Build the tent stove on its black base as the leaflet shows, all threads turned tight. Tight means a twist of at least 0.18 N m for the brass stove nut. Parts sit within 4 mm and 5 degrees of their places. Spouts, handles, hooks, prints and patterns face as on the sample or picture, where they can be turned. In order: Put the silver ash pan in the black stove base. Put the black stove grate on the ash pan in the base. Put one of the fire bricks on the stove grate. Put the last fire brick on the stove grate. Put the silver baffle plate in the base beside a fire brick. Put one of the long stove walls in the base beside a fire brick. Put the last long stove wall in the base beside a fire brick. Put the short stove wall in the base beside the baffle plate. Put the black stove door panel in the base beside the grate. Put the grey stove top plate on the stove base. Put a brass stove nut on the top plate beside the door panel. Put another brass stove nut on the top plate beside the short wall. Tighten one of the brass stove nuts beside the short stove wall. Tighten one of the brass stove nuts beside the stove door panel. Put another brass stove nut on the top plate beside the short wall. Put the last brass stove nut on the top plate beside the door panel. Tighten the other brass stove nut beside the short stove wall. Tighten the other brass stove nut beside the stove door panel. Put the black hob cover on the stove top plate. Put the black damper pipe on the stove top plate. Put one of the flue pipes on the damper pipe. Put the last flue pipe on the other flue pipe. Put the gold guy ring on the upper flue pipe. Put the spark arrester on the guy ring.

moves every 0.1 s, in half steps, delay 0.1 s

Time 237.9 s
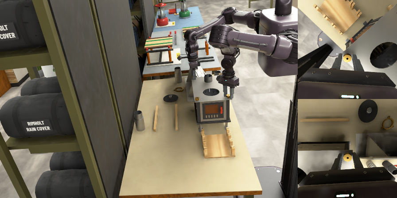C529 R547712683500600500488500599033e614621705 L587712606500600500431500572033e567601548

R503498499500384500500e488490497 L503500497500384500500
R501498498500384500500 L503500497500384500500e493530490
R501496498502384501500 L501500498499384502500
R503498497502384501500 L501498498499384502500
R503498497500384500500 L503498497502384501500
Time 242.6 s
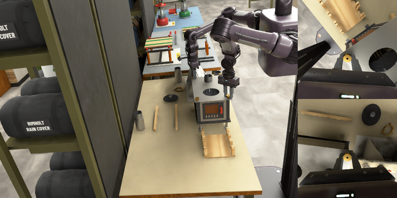C529 R547712683500600500495500600025e614620705 L587712606499600500437500577024e570596551

R502500496500616500500 L503498499500616500500
R502500496500608500510 L503498499500608500510
R503500497500566500508 L503498499500566500509
R503500499500522500500 L503498499500522500500
hold
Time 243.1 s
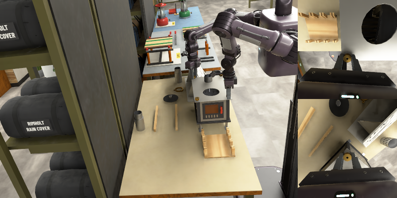C529 R547712683500600500572500569027e614622705 L587712606500600500517500599024e573591553

R502498496
hold
hold
L502500496500500500500
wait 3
R503498499499450502500 L503498497500450500500
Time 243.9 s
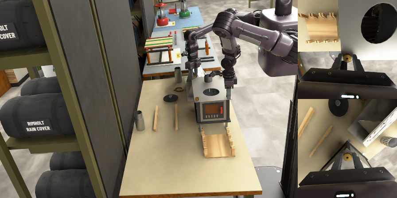C529 R547713683500600500572500569033e614622705 L587712606500600500517500599033e573591554

R503498499499400502500e495490498 L503498497500400500500e467558470
R501498498502386501500 L501500498500386500500
R500496496502386501500 L500500496500384500500
R503498497500384500500 L501500498500384500500
R503498499500384500500 L503500499500384500500
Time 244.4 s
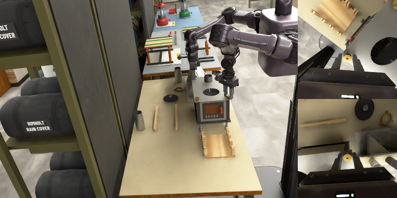C529 R547713683500600500499500600033e614621705 L587712606500600500439500579033e567602547

R503498499500384500500e493490497 L503498499499384502500
R503498499500384500500 L503498497499384502500e494526493
R502498496502384501500 L503500497500384500500
R502498496502384501500 L501500498500384500500
R501496498500384500500 L501498498499384502500
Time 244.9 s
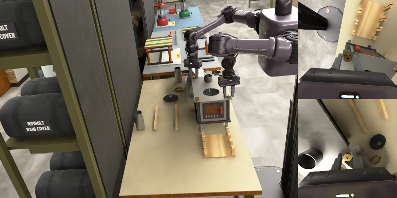C529 R547713683500600500410500543033e613619705 L588712606500600500402500480033e564611544

R503498499500384500500e492490499 L502498496499386502500e498522495
R503500497500384500500e493492497 L503500497500384500500e501496503
R503496497500384500500 L503500499500384500500e501496503
R503496499500384500500 L503498499499384502500e499502502
R501498498499384502500 L503498497499384502500e499504502
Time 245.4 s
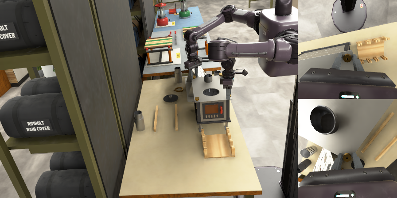C529 R547713683500600500416500446033e613617704 L587712606500600500465500406033e564615542

R503500499500384500500e495496498 L503500497500384500500e501498503
R503498499502384501500e493490497 L501500498500384500500e499500497
R503498497500384500500e495494498 L501498498500384500500e501496503
R502496496500384500500e493488497 L503498499500384500500e500500500
R503498497500384500500 L503500497499384502500e501502503
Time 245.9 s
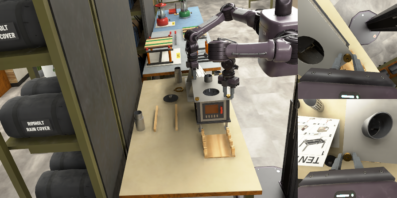C529 R547712683500600500523500403033e612614704 L587712606500600500577500436033e564615542

R501498498500384500500 L502498496499384502500e498504499
R503498499500384500500 L502498496500384500500
R503498499500392500467 L503500499500392500467e498504499
R503498497500434500500 L501500498500434500500
R503498497500478500500
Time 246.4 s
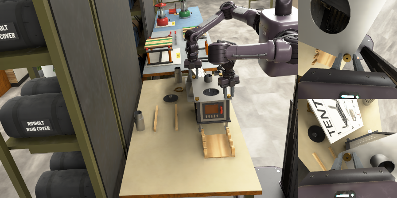C529 R547713683500600500597500476033e611611704 L588712606500600500592500539033e564617542

hold
L503498497500500500500
hold
hold
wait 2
R503498499500550500500 L503498497500550500500
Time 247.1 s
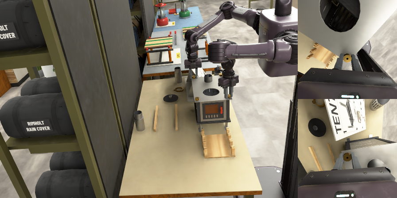C529 R547713683500600500599500486024e611611704 L587712606500600499588500547024e564617542

R503498499500600500500e496506498 L503498497500600500500e503468512
R503498499500614500500 L503498497500614500500
R503498497500616500500 L503498497500614500500
R503498497500616500500 L503498497500616500500e509460515
R503498497500616500500 L503498499501616498500
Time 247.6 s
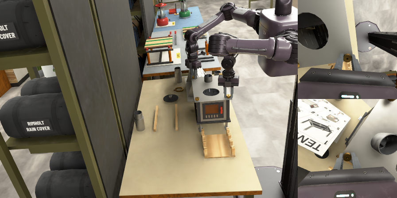C529 R547713683500600500547500412024e612613704 L587712606500600499590500457024e565610544

R503498497500616500500 L503498499501616498500
R503498497500616500500e496504498 L503498499500616500500e515458520
R503498497500616500500 L503498499500616500500
R503498497500616500500 L503498499500616500500
R503498497500616500500 L503498499500616500500e509486510
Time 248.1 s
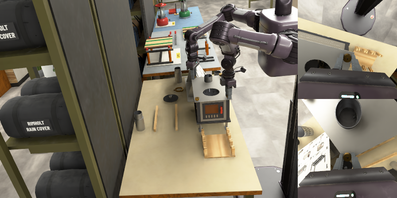C529 R547713683500600500441500419024e613616704 L587713606500600500501500400024e568598549

R503498497500616500500 L503498499500616500500e500500500
R503498497500616500500 L503498499500616500500e501500503
R503498497500616500500 L503498499500616500500e501498503
R503498497500616500500 L503498499500616500500e495506496
R503498497500616500500 L503498499500616500500e498504499
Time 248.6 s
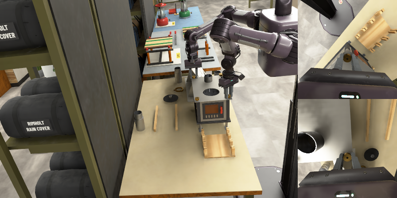C529 R547713683500600500402500518024e613618705 L587713606499600500410499456024e570596551

R503498497500616500500 L503498499500616500500e501500503
R503498497500616500500 L503498499500616500500e498504499
R503498497500616500500 L503498499500616500500e503496503
R503498497500616500500 L503498499500616500500e503498503
R503498497500616500500 L503498499500616500500e498506499
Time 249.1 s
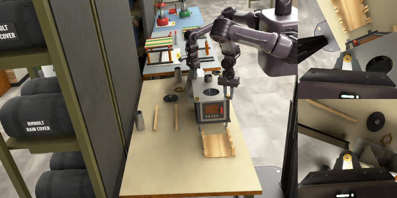C529 R547713683500600500462500593024e614620705 L587713606500600500415500552024e570596551

R503498497500616500500 L503498499500616500500e501498503
R503498497500616500500 L503498499500616500500
R503498497500608500510 L503498499500608500510
R503498497500566500509 L503498499500566500509
R503498497500522500500 L503498499500522500500
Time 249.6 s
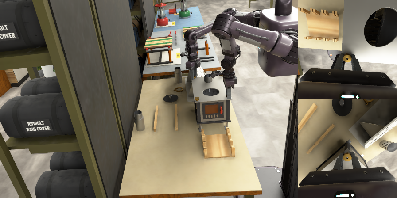C529 R547713683500600500569500572024e614622705 L587713606500600500513500599024e572592553

R503498497500504500500
L502498496
R501496498
hold
hold
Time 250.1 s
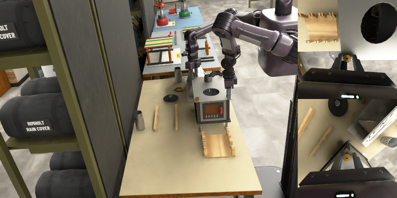C529 R548713684500600500573500569033e615623705 L588712606500600500517500599033e572591553

hold
hold
R502498496500452500500e495494498 L503498497500452500500
R502498496500402500500 L503498497500404500500e472552474
R502498496500388500500 L501500498500388500500
R503498497500386500500e496494498 L499500497500386500500
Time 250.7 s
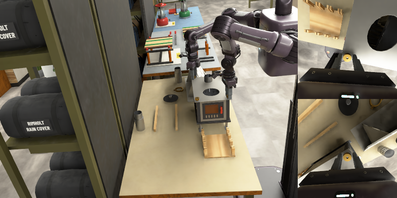C529 R547713683500600500543500590033e614622705 L588712606500600500481500598033e569596550

R503496499500386500500 L501498498499386502500e485544485
R503498499502388501500e495490498 L505500498499388502500
R503500499502386501500 L505500498500388500500
R501496498500386500500 L501498498500386500500e492528488
R503498497500386500500 L499498497500386500500
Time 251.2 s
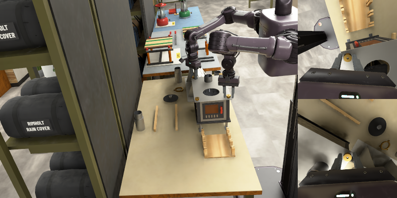C529 R547713683500600500439500579033e614619705 L588712606500600500404500528033e565608545

R502498496500386500500e490490498 L503498499499388502500
R503498499500388500500 L503500497499388502500
R501496498500388500500e493496497 L502500496500386500500e497522492
R503498499500386500500 L502498496500386500500e499502497
R503498499500386500500e495496498 L503498499500388500500e500494504
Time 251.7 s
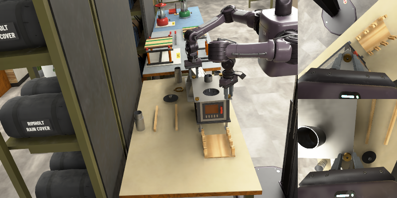C529 R547713683500600500401500483033e613618705 L587712606500600500431500427033e564616542

R503498499499388502500 L503500499499388502500e500496504
R503500497500388500500e493488497 L503500497499386502500e499504502
R503498497502386501500 L503498497500386500500e499502497
R501496498501386503500 L501498498500386500500e500500500
R502498496500388500500e497498501 L502500496500386500500e501500503
